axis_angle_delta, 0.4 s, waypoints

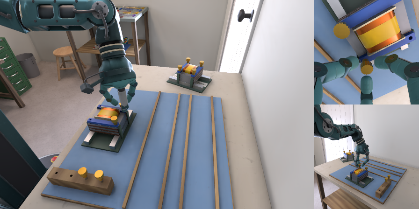R 534 102 105, -8 12 -99, -56 82 14, 27, tips 0 -22 153, 19 11 153, -19 11 152. Base. Camera 757 -287 455, -21 74 -64, 97 25 -3

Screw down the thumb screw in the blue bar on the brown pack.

position: 0.0 -0.1 -0.2; rotation: -0.01 0.00 1.00 52.8; gripper: 1.6; thumb: 0.0 0.6 0.0; index: -0.5 -0.3 0.0; middle: 0.4 -0.2 0.0
base: 0.0 0.0 0.0
